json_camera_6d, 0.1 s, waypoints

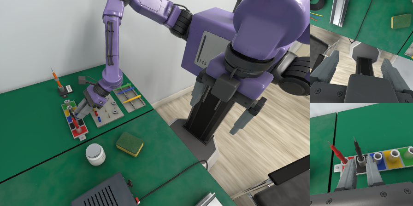R -318 42 650, -70 70 11, -56 -64 52, 24. L 135 21 345, -7 67 74, -70 -57 44, 94. Base. Camera 600, 7 -67 -74
{"right": {"position": [-0.318, 0.042, 0.650], "rotation": [-0.432, -0.303, -0.849, -0.565, -0.643, 0.517], "gripper": 0.024}, "left": {"position": [0.135, 0.021, 0.345], "rotation": [-0.711, 0.487, -0.507, -0.699, -0.565, 0.438], "gripper": 0.094}, "base": [0.000, 0.000, 0.000]}

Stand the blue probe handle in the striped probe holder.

{"right": {"position": [-0.291, 0.018, 0.657], "rotation": [-0.560, -0.157, -0.813, -0.565, -0.645, 0.514], "gripper": 0.024}, "left": {"position": [0.136, 0.021, 0.345], "rotation": [-0.712, 0.486, -0.508, -0.699, -0.566, 0.438], "gripper": 0.094}, "base": [0.000, 0.000, 0.000]}
